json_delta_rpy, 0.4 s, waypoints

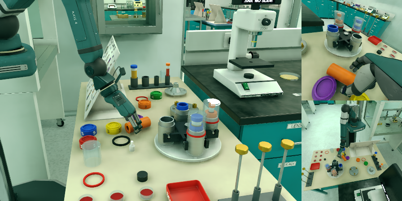R 413 -364 34, 35 21 -91, 13 -98 -18, 58, tips 15 10 124, 21 83 125, 4 83 125. Base. Camera 67 -1152 485, 43 81 -39, 88 -47 0

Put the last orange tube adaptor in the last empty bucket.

{"arm": {"position": {"x": 0.0, "y": 0.1, "z": -7.9}, "rotation": {"roll": -0.2, "pitch": 0.1, "yaw": -0.2}, "grip": 0.60, "thumb": {"thumb_x": -0.3, "thumb_y": -0.3, "thumb_z": 0.7}, "index": {"index_x": 0.0, "index_y": 0.1, "index_z": 0.0}, "middle": {"middle_x": 0.1, "middle_y": -0.1, "middle_z": -0.1}}, "base": {"forward": 0.1, "left": 0.0, "turn_left": 0.0}}
